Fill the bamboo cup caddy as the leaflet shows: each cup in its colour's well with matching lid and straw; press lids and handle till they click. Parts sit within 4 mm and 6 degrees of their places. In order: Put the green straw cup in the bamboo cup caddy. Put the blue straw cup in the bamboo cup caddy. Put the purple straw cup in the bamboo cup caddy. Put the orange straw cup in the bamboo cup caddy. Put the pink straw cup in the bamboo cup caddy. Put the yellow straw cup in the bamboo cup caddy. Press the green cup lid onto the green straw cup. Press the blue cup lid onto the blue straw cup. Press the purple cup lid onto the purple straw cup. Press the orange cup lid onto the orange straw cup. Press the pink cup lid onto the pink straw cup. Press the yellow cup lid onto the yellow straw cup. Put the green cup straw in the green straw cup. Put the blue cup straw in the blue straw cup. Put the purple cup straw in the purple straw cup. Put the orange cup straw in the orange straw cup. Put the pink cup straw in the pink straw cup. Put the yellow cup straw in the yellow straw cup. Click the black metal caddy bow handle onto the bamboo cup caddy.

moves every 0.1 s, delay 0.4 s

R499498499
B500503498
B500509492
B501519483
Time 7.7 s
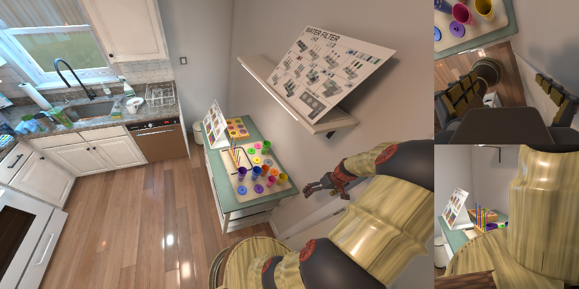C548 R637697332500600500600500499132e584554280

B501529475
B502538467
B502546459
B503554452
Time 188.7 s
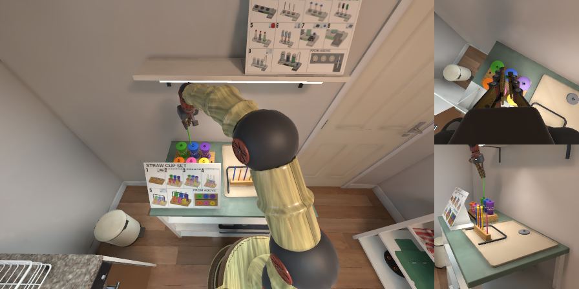C548 R453636409477590538585500552006e521548292

hold
hold
hold
hold
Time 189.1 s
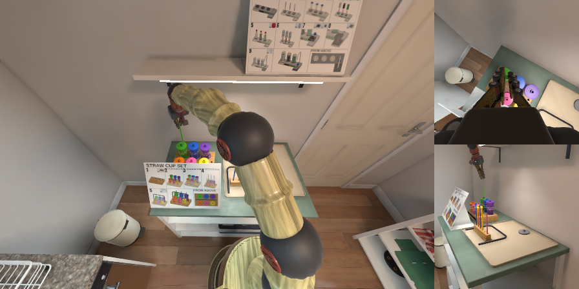C549 R442639412476589538585500553006e514554297

R501499499
hold
hold
R502498498
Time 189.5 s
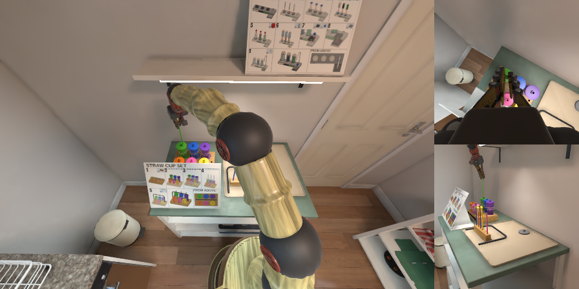C548 R442639412476589539585500553006e513554298

hold
R502498499
hold
hold
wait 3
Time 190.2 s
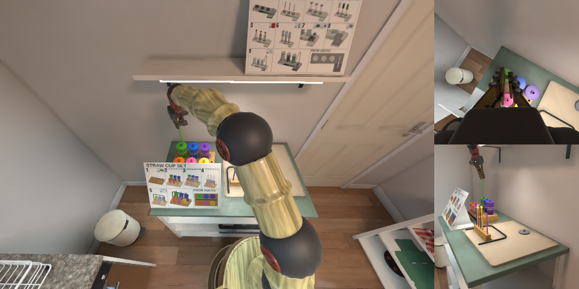C548 R442639412476589538585500553006e513554298

hold
hold
R502497498
hold
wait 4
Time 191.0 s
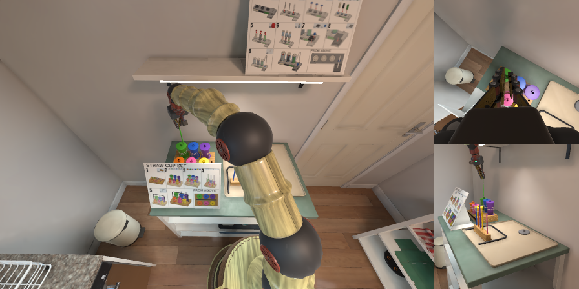C548 R442639412476589538585500553006e514554298

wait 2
R495499501
R489500504
R486503506
R489504505
R495506502
R500505499
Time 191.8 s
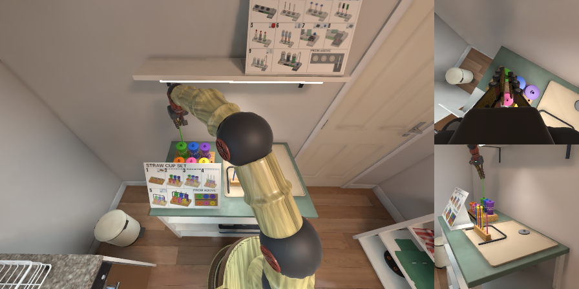C548 R441639413476589538585500553006e513554298

R502506498
R502505498
hold
R501501499
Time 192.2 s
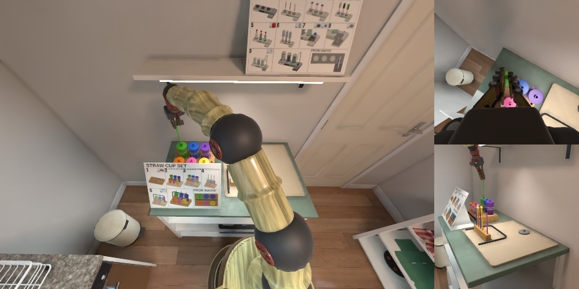C549 R437641415476589538585500553006e510557301

hold
hold
hold
R502508498
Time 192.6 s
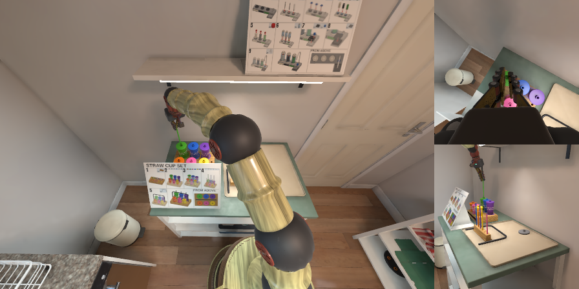C548 R437644415476589538585500553006e510558301

R501520499
R501533499
R501537499
R502540498
R502540498
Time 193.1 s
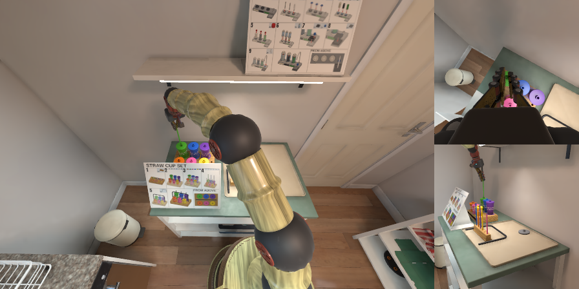C548 R437645415476589539585500553006e510558302

R502537498
R501532498
R501524498
R501518498
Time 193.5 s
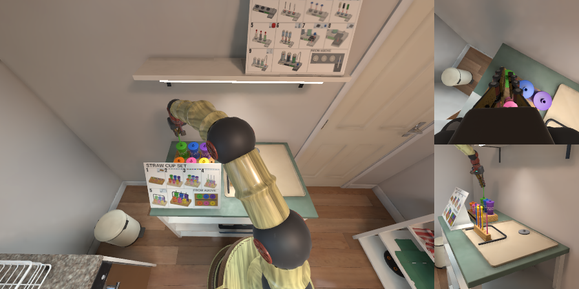C549 R437660415476589538585500553006e508562304

R502512499
R502511499
R501506499
hold
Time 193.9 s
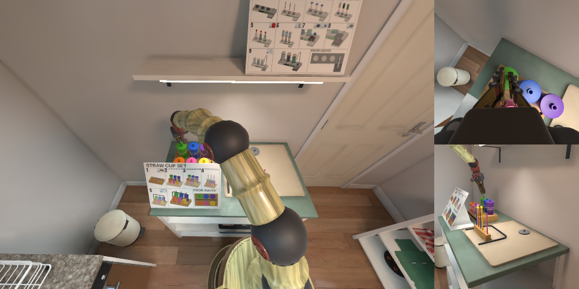C549 R437675415476589538585500553006e506567308

R501500498
hold
hold
R501500498500500500515
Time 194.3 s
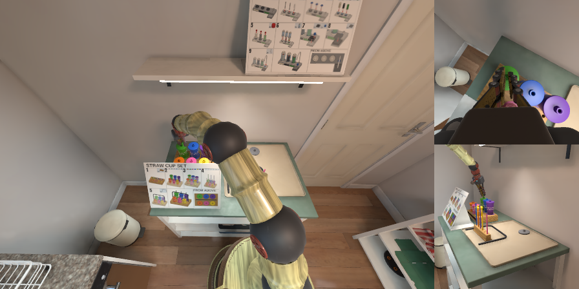C548 R437679415476589539585500553006e505569309

hold
hold
hold
hold
hold
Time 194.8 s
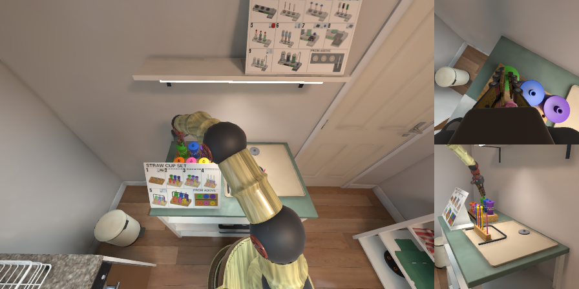C548 R436679415476589539585500553006e505569309

R502497499
hold
hold
hold
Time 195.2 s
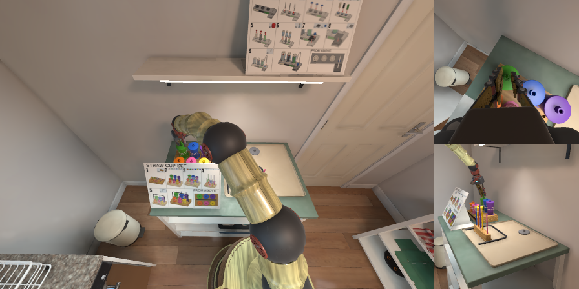C549 R437679414476589539585500553022e505569309

R504485493
R509472487
R517458481
R526457476
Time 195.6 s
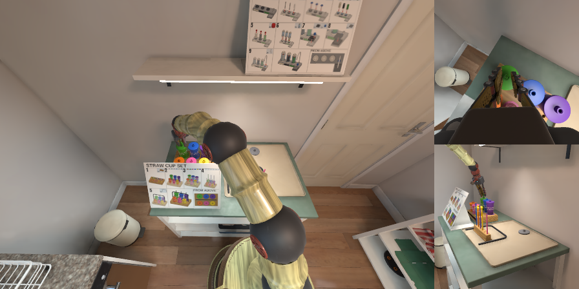C548 R437679415476589539585500553022e505569309

R535462475
R542471476
R548480477
R552485478499501499500
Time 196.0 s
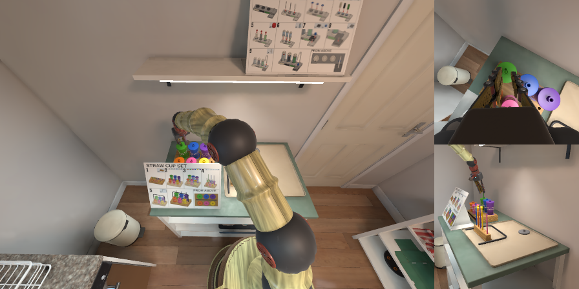C549 R443666408476589539585500553022e511559300

R554489478
R554492478
R555496478
R555498478499501500500
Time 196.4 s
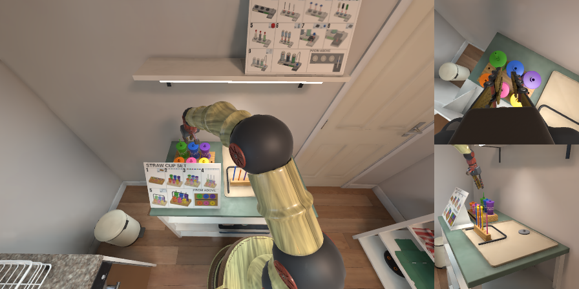C548 R458658401476589539585500553022e519551292

R554501477
R554504476
R553507475499501499500
R552509474
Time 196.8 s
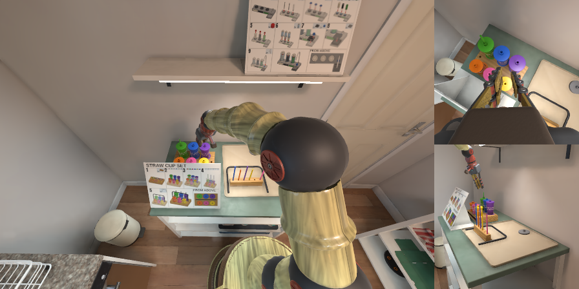C548 R481656391476589540586500552022e533543279

R549513471
R547516470
R544519468
R540521468
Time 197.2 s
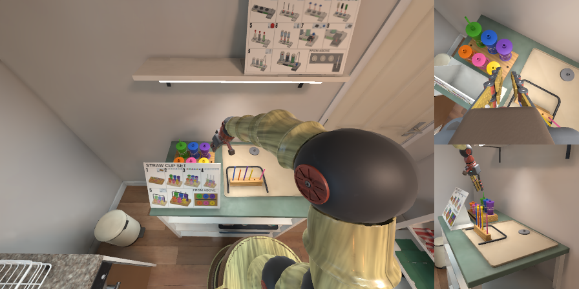C548 R499658383476589539586500551022e539541271

R533521471500501499500
R527519475
R519515480
R514511485
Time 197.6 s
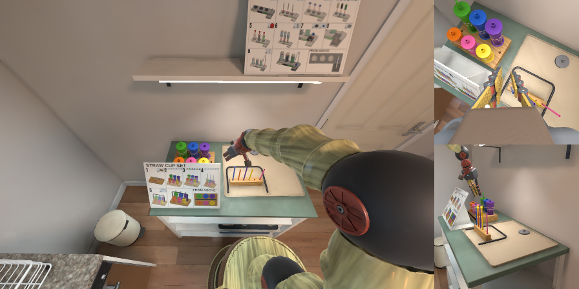C548 R518666370476589539586500551022e545541260

R508505492
hold
hold
hold
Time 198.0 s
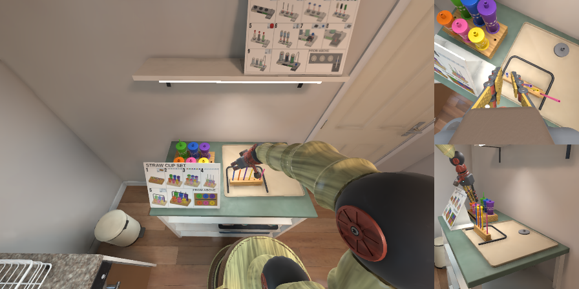C548 R526672363477589540586500550022e546542257

hold
hold
hold
hold
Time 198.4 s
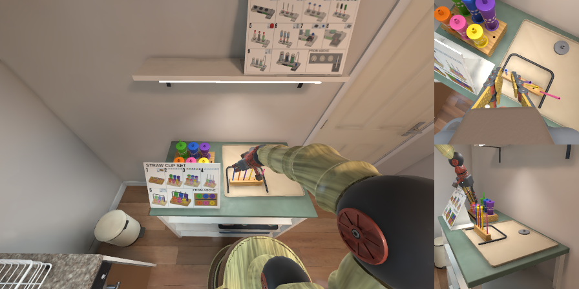C548 R527673362478589540586500550022e546542256

R499506502
R496514505
R495520507
R495518507
R497515505
R498510504
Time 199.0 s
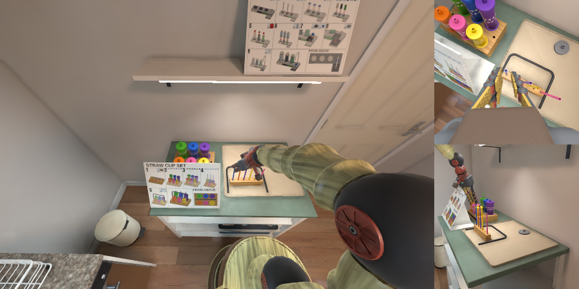C548 R527675363478589539587500550022e546543257

R500505501
R500501500
hold
R501498499500500500478
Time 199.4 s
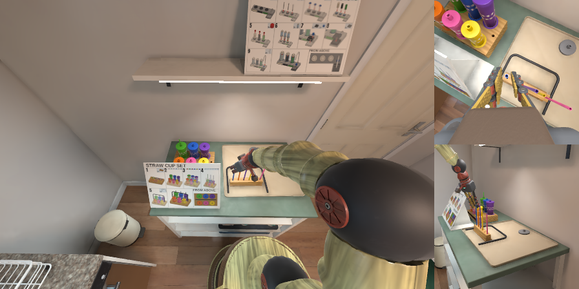C548 R525682365478589539586500550022e545546264

hold
hold
hold
hold
hold
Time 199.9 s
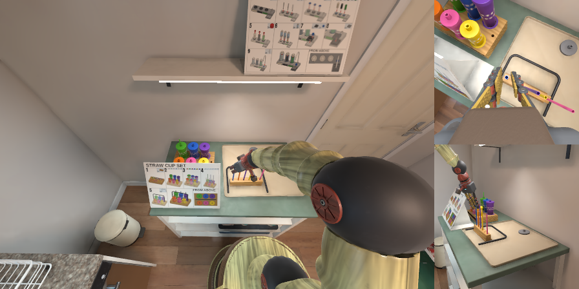C548 R524684366478589539587499550022e545547266

hold
hold
hold
hold
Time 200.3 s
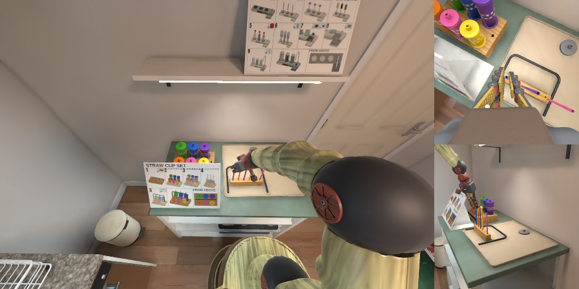C548 R524684366478589539587500550008e545547266

hold
hold
R501483499
R500466500
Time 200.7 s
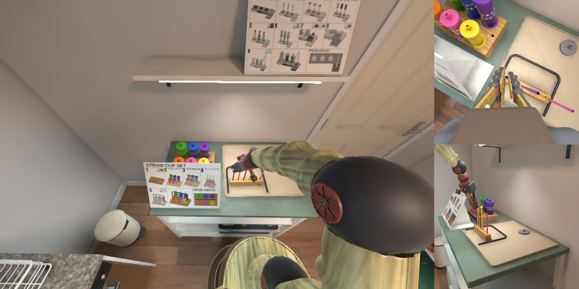C548 R524684366478589539587500550007e545547266

R497449502
R493445505
R484444514
R476449521
R468455526
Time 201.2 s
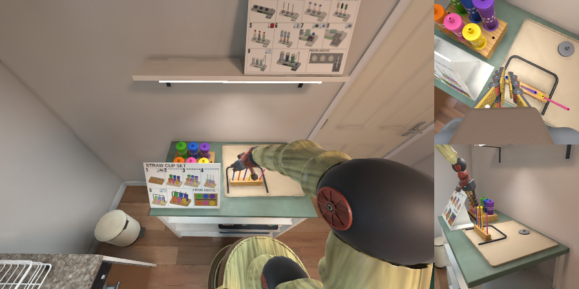C548 R524678366478589540587499550006e545544262

R464460528500499501500
R460465530
R458468531501498501500
R456473532
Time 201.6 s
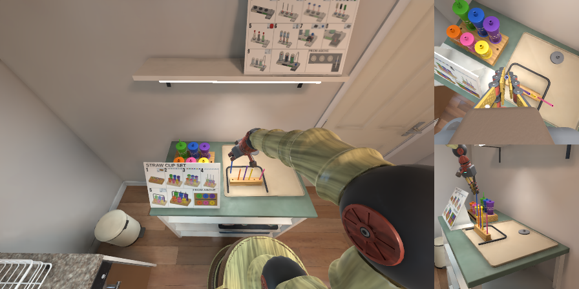C548 R518657371478589539587499550006e545538257

R455478532
R454484533
R453488533501499501500
R453493534
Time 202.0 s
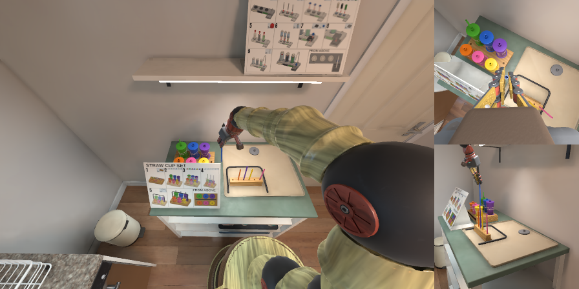C548 R503643383478590539586499551006e541537264

R454498532
R459502529501499501500
R466504524
R476504518
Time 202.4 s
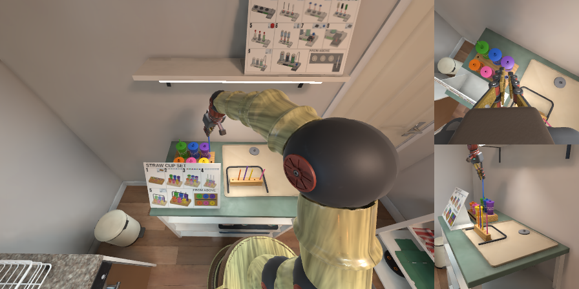C548 R484636396477590538585499552006e534540277

R484502513
R493500506
hold
hold
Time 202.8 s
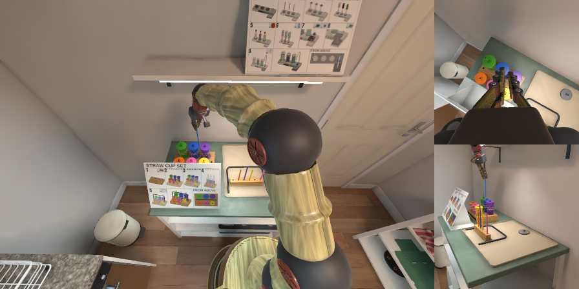C549 R466638409477590538585500553006e525548291

hold
R501499499
hold
hold
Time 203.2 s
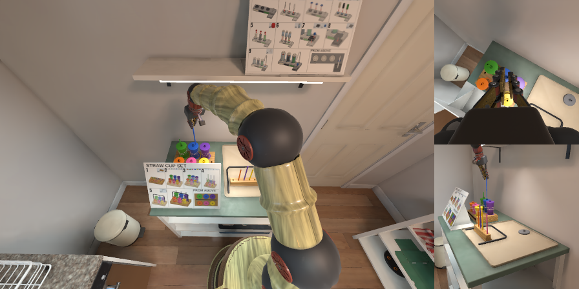C549 R462639412476589538585500553006e523549293

R501498499
R501498499
hold
hold
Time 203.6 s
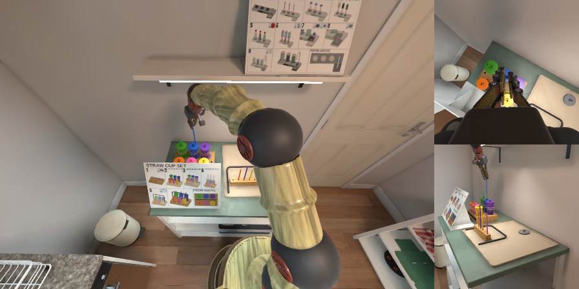C548 R462639412476589538585500553006e523549294

hold
hold
hold
hold
hold
R502498498
R502497498
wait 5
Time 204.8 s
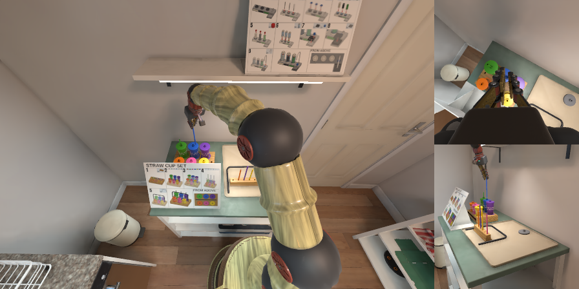C548 R462639412476589539585500553006e523549293

hold
R493500502
R486502505
R486506505
R492509503
R498509499
R502507498
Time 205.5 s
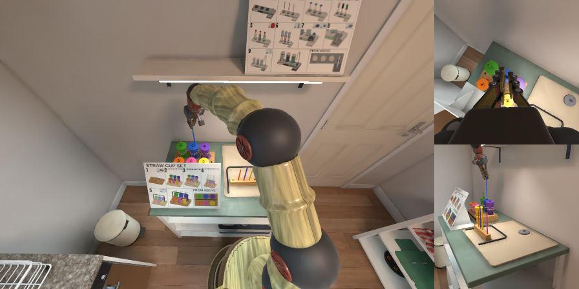C548 R459639414476589538585500553006e521550296

R502504498
hold
hold
hold
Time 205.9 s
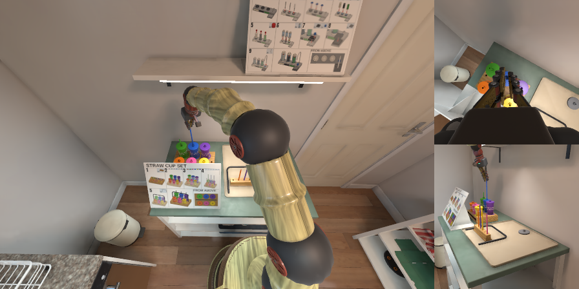C549 R457643414476589538585500553006e520552297

hold
R502509497
R503520497501500501500
R503532497
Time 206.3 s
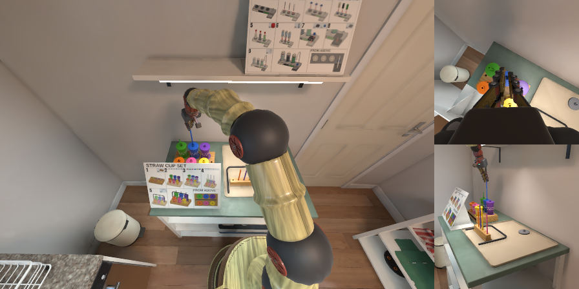C548 R457644414476589539585500553006e520552297

R502535499
R501541498
R501541498
R501538498
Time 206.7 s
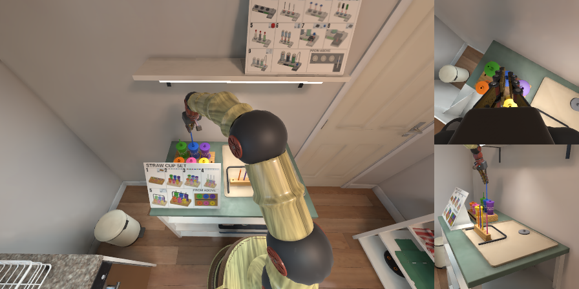C548 R458651414476589539585500553006e519553298

R502532498
R502525498
R502518498
R501512499
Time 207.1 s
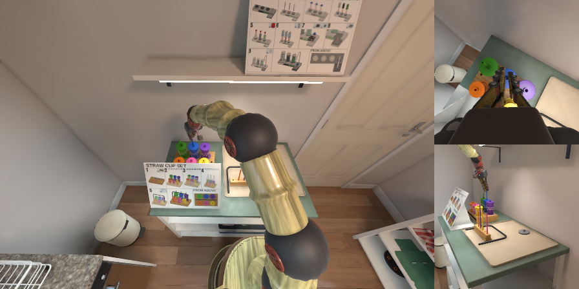C549 R458667414476589539585500553006e518557302

R501511498
R501506499
hold
hold
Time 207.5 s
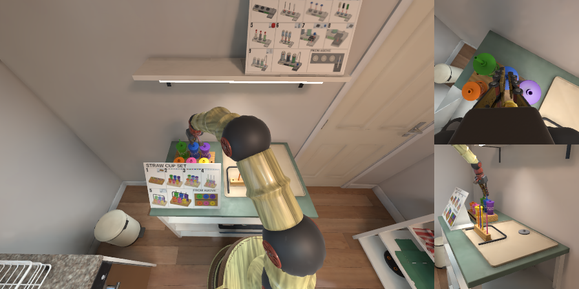C549 R458677414476589539585500553006e516561305

R501500498500500500515
hold
hold
hold
hold
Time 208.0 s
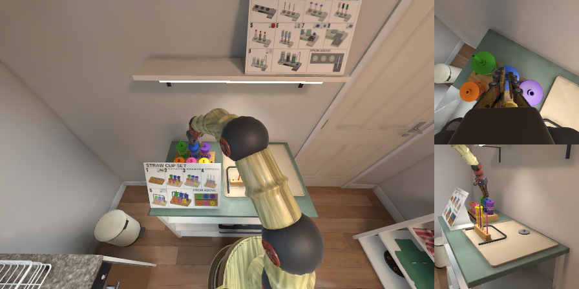C548 R458679414476589539585500553006e516563306

hold
hold
hold
hold
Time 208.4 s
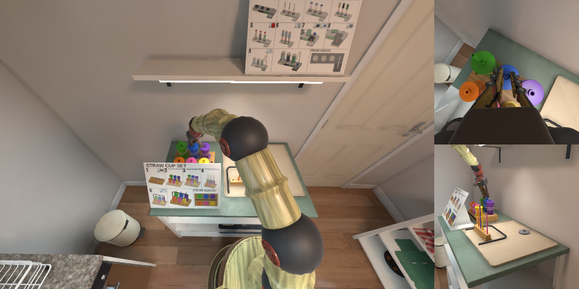C549 R458680414476589539585500553021e515563306

R505485494
R510471487
R519457478
R527457471
R536463469
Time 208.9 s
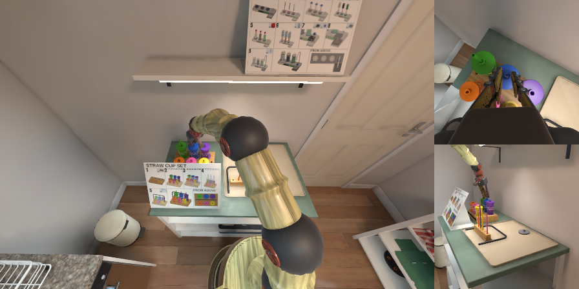C548 R458679414476589539585500553022e515563306

R543473469
R549483469
R551489469
R553494468
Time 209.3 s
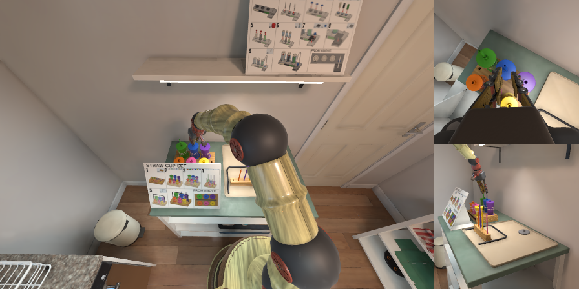C549 R464666406475588540585500553022e522553295

R553497469
R554500469
R554503470498500499500
R554506471
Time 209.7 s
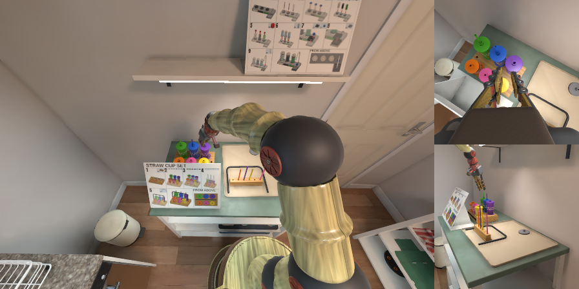C548 R481658395475588540585500553022e532545282

R554509472
R554512472
R554514472
R553517473
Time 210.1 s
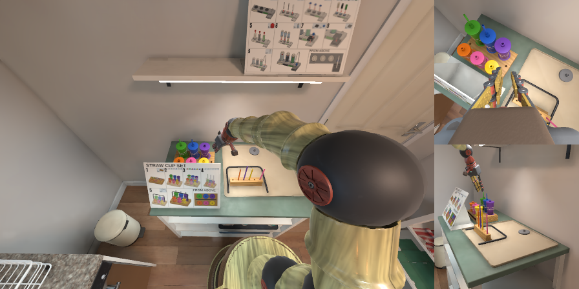C548 R502658383475588540585500553022e540541269

R551519475
R545520478
R537518482499500499500
R528515487
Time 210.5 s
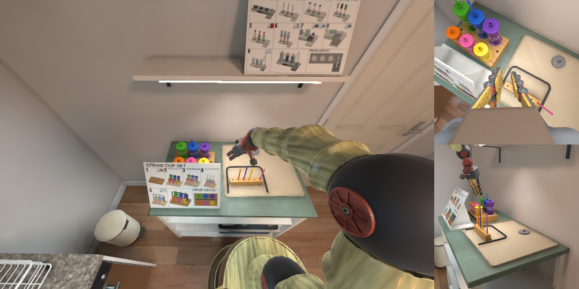C548 R522663373475589539585501553022e545540260

R520511491
R511506494
R504502497500500499500
hold
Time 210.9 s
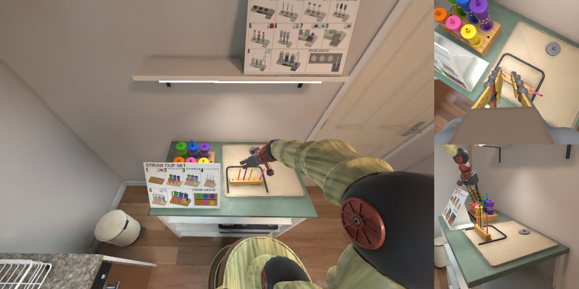C548 R540670365475589539585501553022e548543257

R501499499
hold
hold
hold
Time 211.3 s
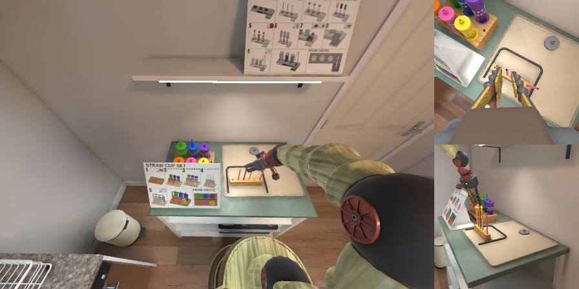C548 R545674362476589538584500554022e549544257

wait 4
R500499499
hold
hold
hold
R499506503
R496513506
R495518508
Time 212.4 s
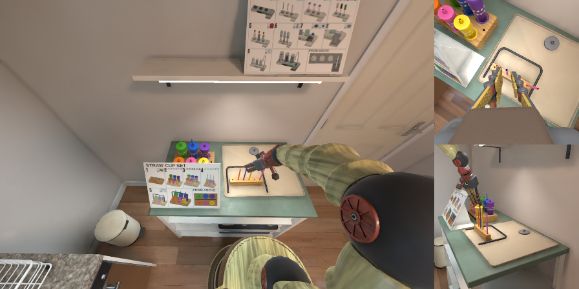C548 R545674362476589538585500553022e549544258

R495517507
R497514506
R498511503
R499505501
hold
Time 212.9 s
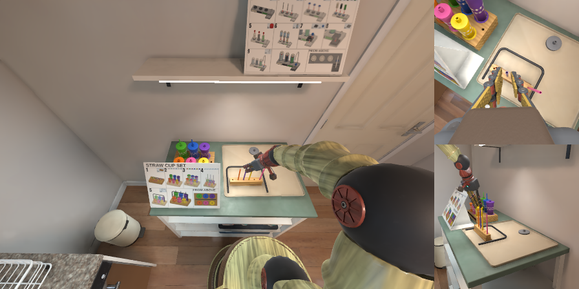C548 R543679365476589538584500554022e549546264

hold
R501498499500500500478
hold
hold
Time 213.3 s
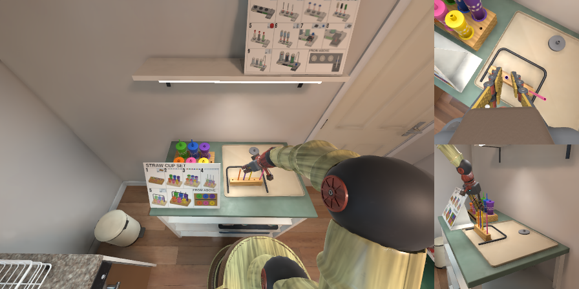C548 R542684367476589538585500553022e550548266

hold
hold
hold
hold
